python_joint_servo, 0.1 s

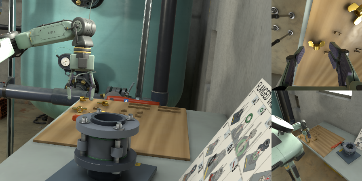R joints -103 93 69 126 -111 -99 46, 515 207 69, 5 -14 -99, 95 30 0, 65. Torso joints 581. Base. Camera 827 -1082 376, -9 98 -20, 99 10 8
arm.servo_j([-1.803, 1.629, 1.212, 2.194, -1.944, -1.721, 0.805])
arm.gripper.move(0.065)
torso.move(0.581)
base.move(0.000, 0.000, 0.000)

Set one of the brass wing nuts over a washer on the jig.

arm.servo_j([-1.816, 1.614, 1.230, 2.198, -1.917, -1.723, 0.823])
